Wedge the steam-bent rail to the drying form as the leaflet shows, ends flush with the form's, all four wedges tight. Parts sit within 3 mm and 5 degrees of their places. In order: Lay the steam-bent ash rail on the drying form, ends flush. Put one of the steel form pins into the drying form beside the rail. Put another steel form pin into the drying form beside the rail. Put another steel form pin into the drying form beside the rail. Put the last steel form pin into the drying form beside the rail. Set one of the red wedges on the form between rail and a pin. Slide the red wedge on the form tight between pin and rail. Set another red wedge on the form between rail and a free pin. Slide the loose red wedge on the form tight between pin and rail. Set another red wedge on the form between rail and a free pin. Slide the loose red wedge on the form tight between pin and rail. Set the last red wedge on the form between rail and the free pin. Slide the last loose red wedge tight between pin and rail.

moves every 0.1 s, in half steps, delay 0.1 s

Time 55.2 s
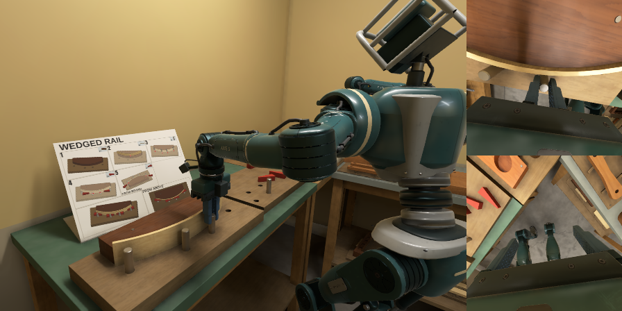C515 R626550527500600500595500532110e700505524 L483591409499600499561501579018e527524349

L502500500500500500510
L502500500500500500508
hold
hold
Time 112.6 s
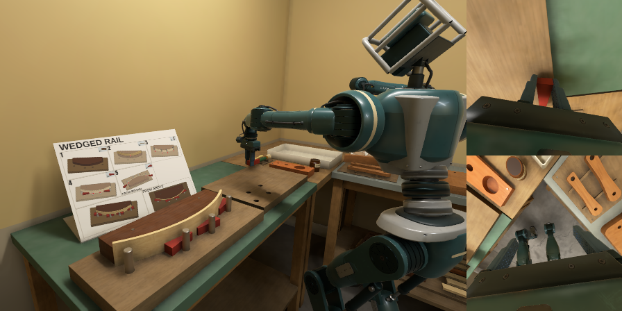C515 R640550545500600500595500532110e714506543 L521597562500600499448501585029e525528489

L478426451e455456446
L463448419e439468418
L453474394500502498500e433482395
L449492380
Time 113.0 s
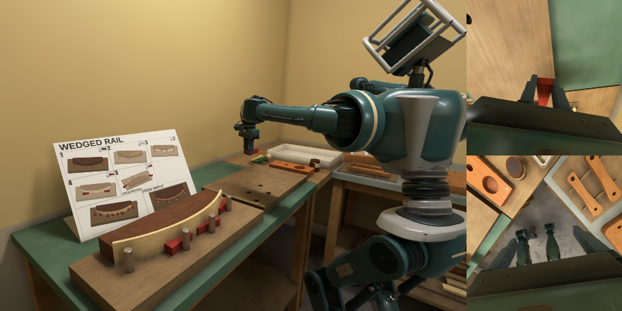C515 R640550545500600500595500532110e714505543 L516581552499600499448500585029e515519478

L448504376498502498500
L447502379498502500500
L447504379500504500500
L446504377
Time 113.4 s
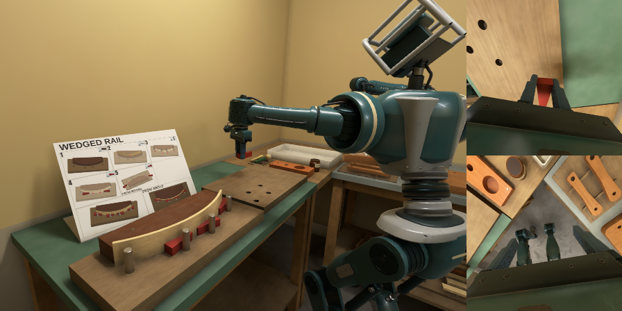C515 R640550545500600500595500532110e714506543 L505580526500600499449501586029e504519452

L446504377498502500500
L447502379498502500500e504506386
L447502379
L447502379500502500500
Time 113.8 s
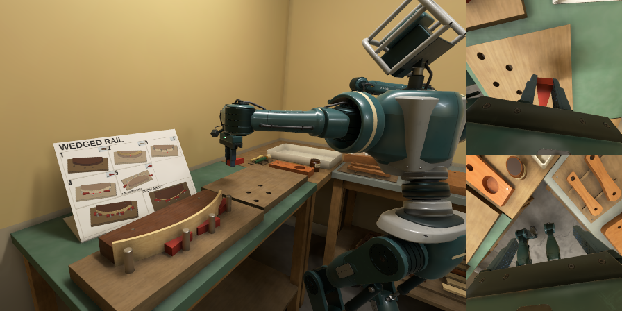C515 R640550545500600500595500532110e714506543 L496580503500600499451500587029e502522426

L449504378500504500500
L449502378
L447502379498502500500
L447502381498502500500e539516427
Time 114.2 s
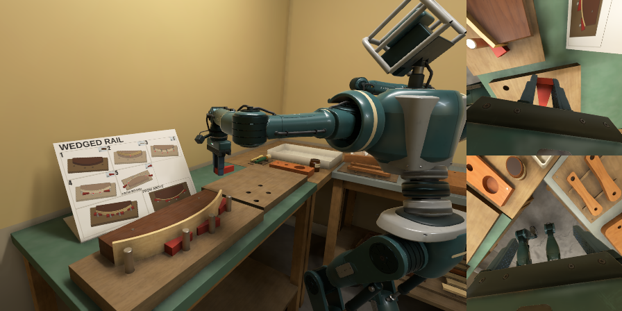C515 R640550545500600500595500532110e714506543 L483581473500600500453500588029e508524403

L447502381
L447502379500502500500
L446502377500504500500
L449502378
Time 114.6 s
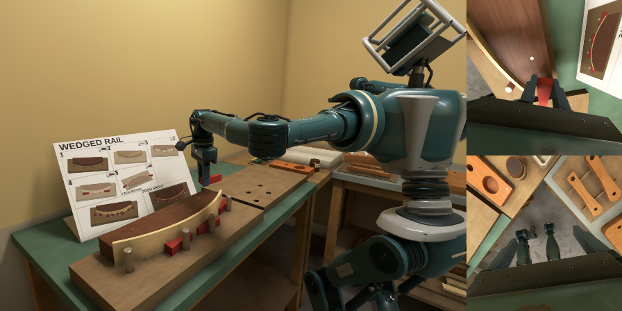C515 R640550545500600500595500532110e714505543 L472581447500600499454500589029e517527388

L447502381e528510469
L447502381498502500500
L450502384500504500500
L450502384
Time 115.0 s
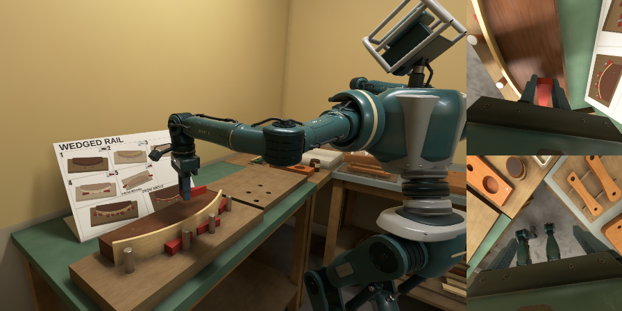C515 R640550545500600500595500532110e714505543 L461581421500600500456501590029e523528381

L456502402
L463500421498502502500
L473500445
L483500466
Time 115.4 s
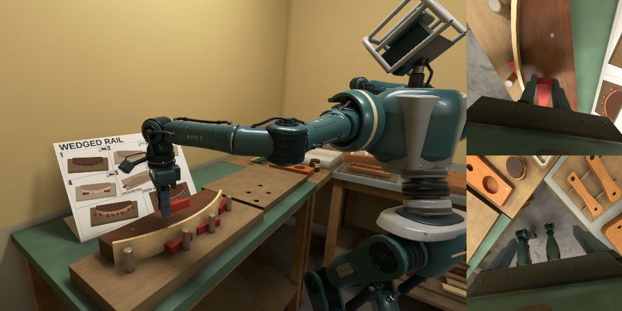C515 R640550545500600500595500532110e714505543 L452581399500600500457501591029e524527380

L492500485
hold
hold
hold
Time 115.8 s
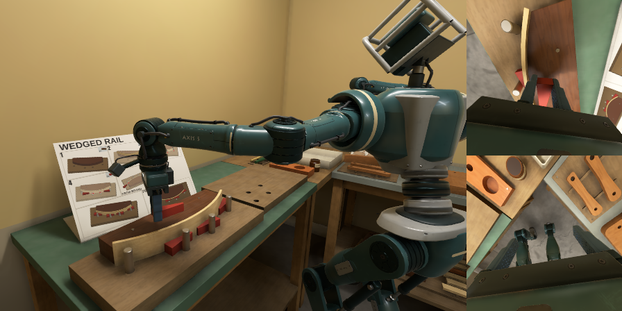C515 R640550545500600500595500532110e714505543 L449581394500600499458501591029e523527381

B499502500
B495507500
B490514500
B486520500
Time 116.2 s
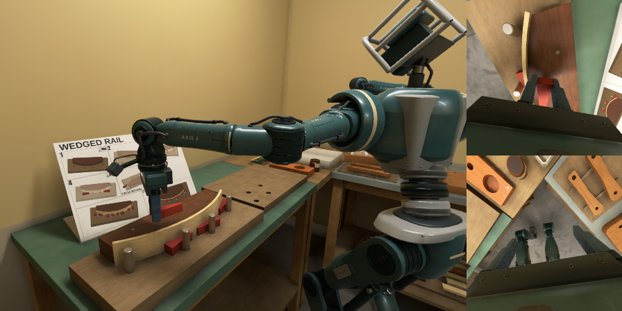C515 R638550544500600500595500532110e713505542 L448581393500600499458501591029e522527380

B483526500
B480530500
B477533500
B476534500
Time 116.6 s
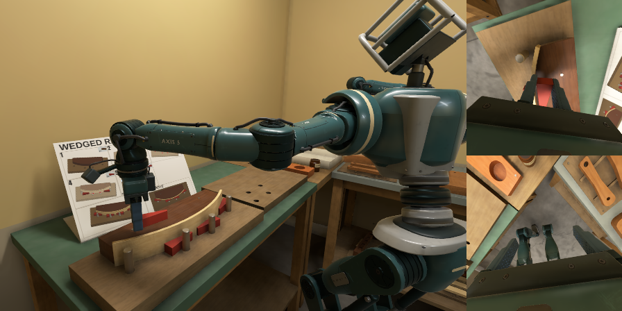C515 R630550532500600500595500532110e705505531 L440581381500600499458501591029e515527370

B477534500
B479531500
B482526500
B485521500
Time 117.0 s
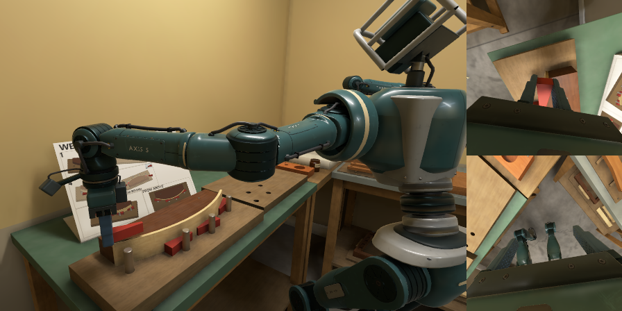C515 R620550518500600500595500532110e695505517 L430581367500600499458501591029e504527355

B489516500
B494509500
hold
hold
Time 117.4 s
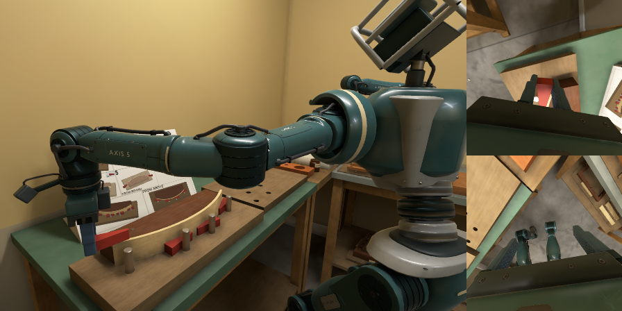C515 R615550512500600500595500532110e690505510 L425581362500600499458501591029e499527348

L501496506 B500500500
L497496507
hold
L500498502
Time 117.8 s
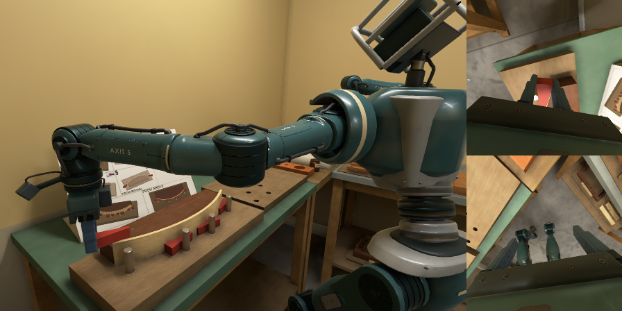C515 R616550513500600500595500532110e690505510 L425581363500600499458501591029e499527349

hold
hold
hold
hold
L498524498500502502500
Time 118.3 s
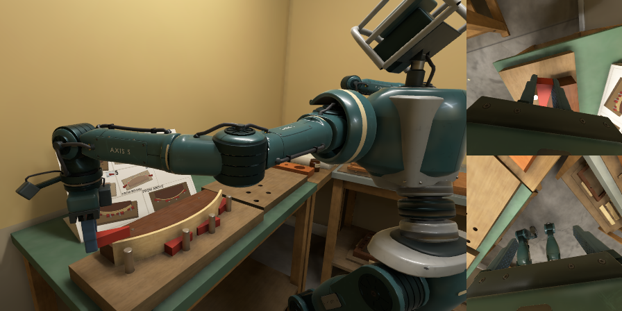C515 R616550513500600500595500532110e690505510 L425580363500600499458501591029e499527349

L498548498
L498556498500502500500
L498550500500502500500
L500546502
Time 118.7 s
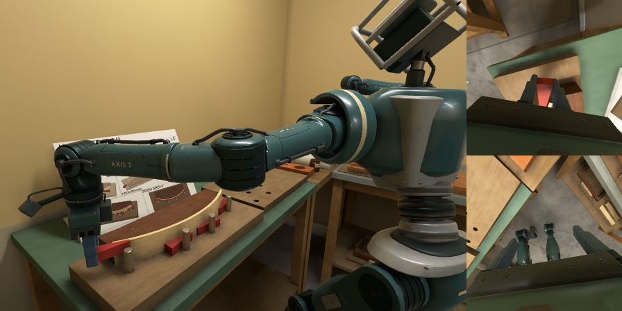C515 R616550513500600500595500532110e690505510 L425590362499600499459501591029e499529349

L502542502
L509532505
L516518510
L511506508
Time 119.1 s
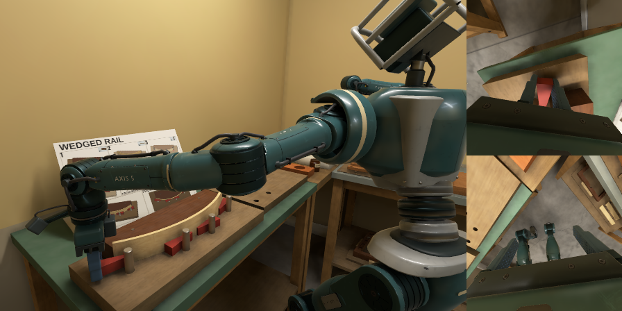C515 R616550513500600500595500532110e690505510 L426598363499600499459501591029e499531349

L504502501500500500510
L500500500500500500506
L500500500
hold
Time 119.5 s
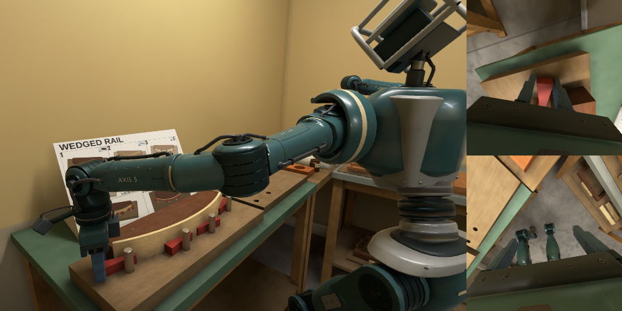C515 R616550513500600500595500532110e690505510 L427598364499600499460501591035e500531348

L498500498
L487500494
L476498490
L474498488
L480498491
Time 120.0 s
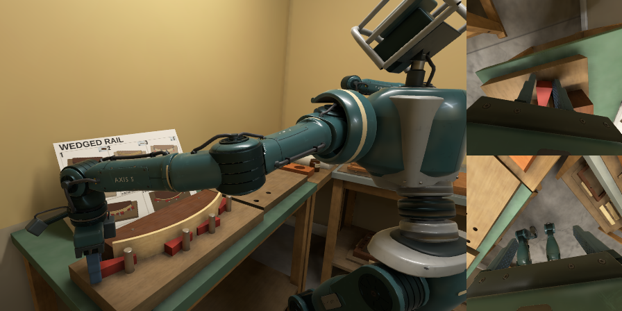C515 R616550513500600500595500532110e690505510 L425598363499600499460501591035e498531350

L489500496
L496500499
hold
hold
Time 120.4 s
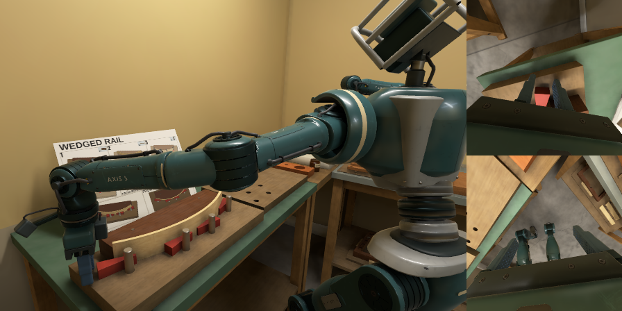C515 R616550513500600500595500532110e690505510 L422598361499600499460501591035e496531353

L500500500500500500479
hold
hold
hold
hold
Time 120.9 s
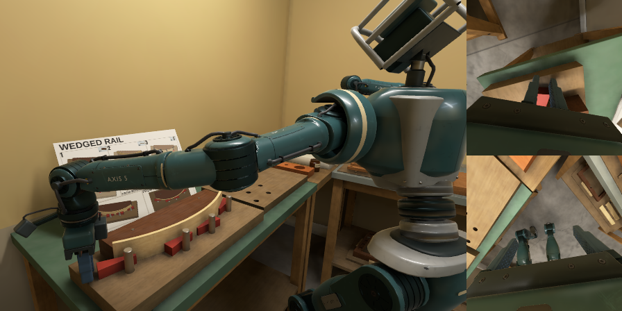C515 R616550513500600500595500532110e690505510 L422598361499600499460501591016e496531353

hold
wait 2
L512500500500488500486
L522502501500478500500
L525502502500478500500
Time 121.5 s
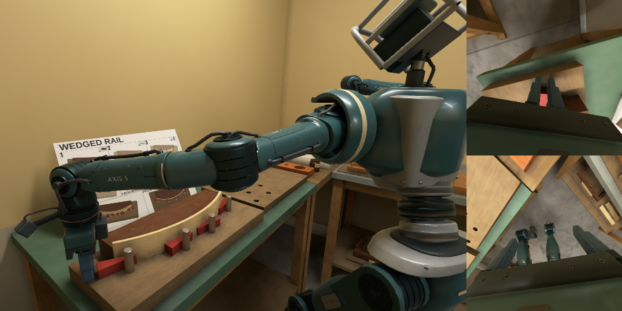C515 R616550513500600500595500532110e690505510 L423598362499600499457501590010e496531352

L519500505500486500500
L517500507500492500500
L515502508
L513502508
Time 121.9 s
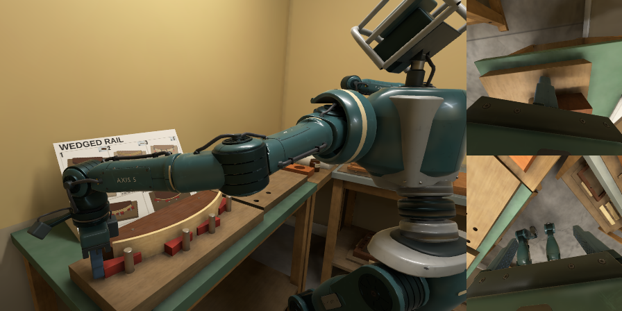C515 R616550513500600500595500532110e690505510 L427598362499600498446501584000e500531348

L511502506
L509502505
Le504508497
hold
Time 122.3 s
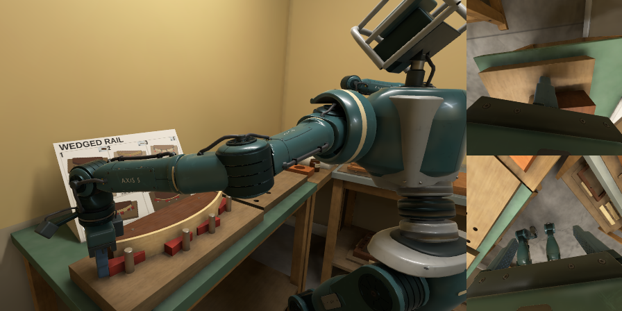C515 R615550513500600500595500532110e690505510 L429599363498600498446500584000e501531346

L507502505502500498500
hold
hold
L496502499
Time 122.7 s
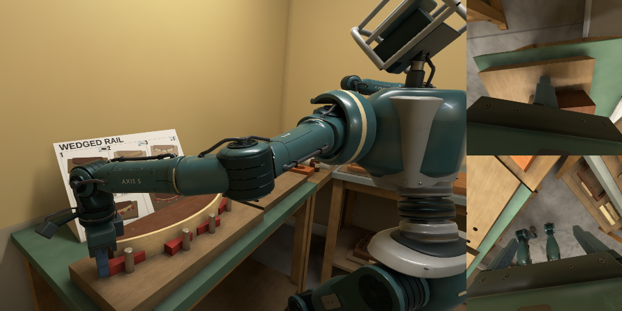C515 R615550513500600500595500532110e690505510 L429599363498600499445500584000e502532346

L487500492
L480486489
L484470488
L491440493
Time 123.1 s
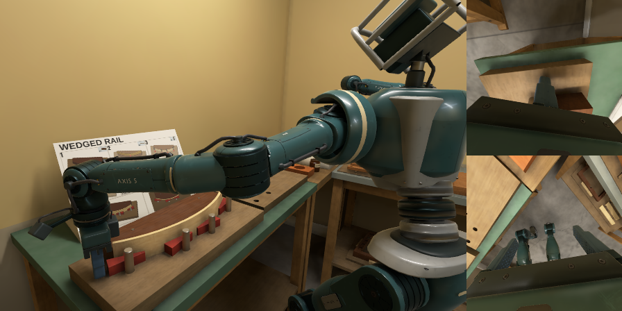C515 R616550513500600500595500532110e690505510 L427598362499600499446500584000e500531348

L498416498
L508404501
L519404505500500500540
L530406510500500500540
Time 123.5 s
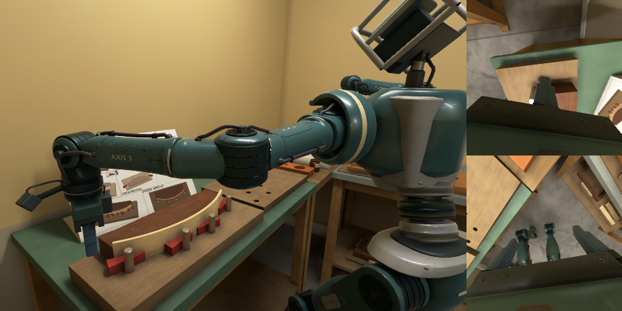C515 R616550513500600500595500532110e690505510 L426581361499600499446500584000e500527347

L536410511500500498540
L538416510500500498540
L534426511500500500540e518470485
L524446508500500500540e515462490
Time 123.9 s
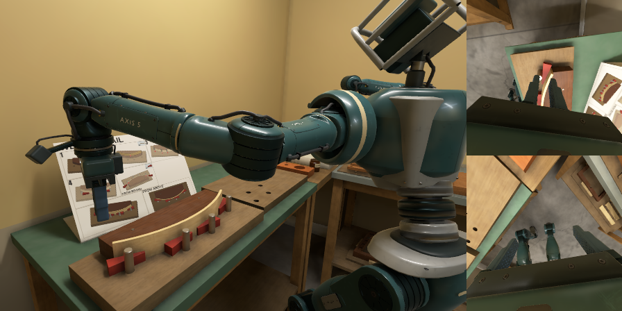C515 R616550513500600500595500532110e690505510 L433562364499600499446500584024e504522344

L515468506500500498540e511466494
L507486505500500498540e504480499
L502496502500500500540
L500500498500500500540
